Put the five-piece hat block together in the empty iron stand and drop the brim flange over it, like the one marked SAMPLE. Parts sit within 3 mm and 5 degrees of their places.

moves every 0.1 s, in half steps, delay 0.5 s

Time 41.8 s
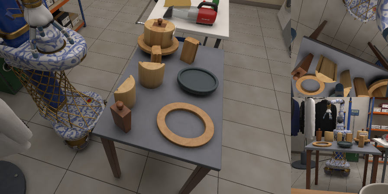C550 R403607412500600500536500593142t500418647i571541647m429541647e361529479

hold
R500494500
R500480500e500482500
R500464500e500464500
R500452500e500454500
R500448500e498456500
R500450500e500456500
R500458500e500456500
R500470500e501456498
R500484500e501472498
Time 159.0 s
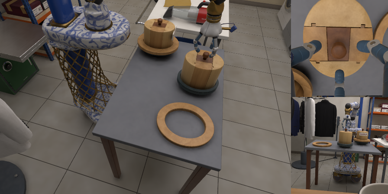C550 R573629437510599495428504430068t500457647i536521646m464521647e505558492

R410546411504550501500
R410546409506552499500
R410546411506552499500
R411548413504550499500
R414556416504548499500
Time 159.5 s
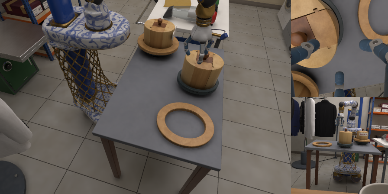C550 R556628419510599496409508459073t500455647i539522647m462522646e501554486

R424574426504542501500
R440594439502534501500e496562443
R459604459500524500500e500562459
R473604476500514498500e501558469
R487584489500506498500e504550481
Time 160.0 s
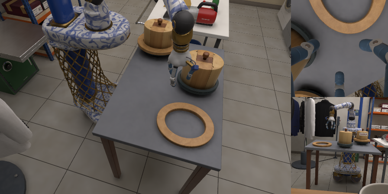C550 R532641396509600497401509506073t500455647i539522647m462522646e498559471

R495558495e502532489
R500530500
hold
hold
hold
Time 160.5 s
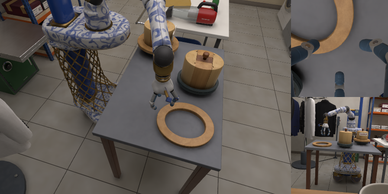C550 R518665382508600498406508533073t500455647i539522647m461522646e496574457

R502522501
R502546501
R502556501
R502552501
R500546500
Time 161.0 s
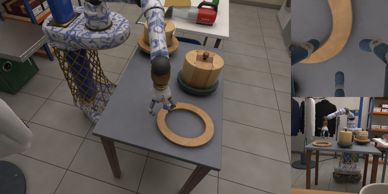C550 R517673381509600498406509534073t500455647i539522647m461522646e497579455

R500540500
R500526502
hold
hold
Rt500503500i498499500m502498500
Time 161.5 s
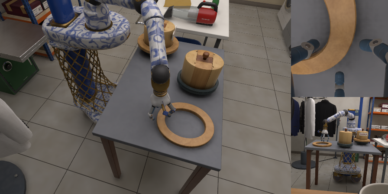C550 R518685381508600498406508534073t500455647i539522647m461522646e497585453

Rt500509500i493496500m507496500
Rt500512500i490494500m510494500
Rt500512500i490494500m510494500
Rt500513500i490494500m510494500
Rt500499499i490494500m510494500
Rt500508497i492495497m508495497
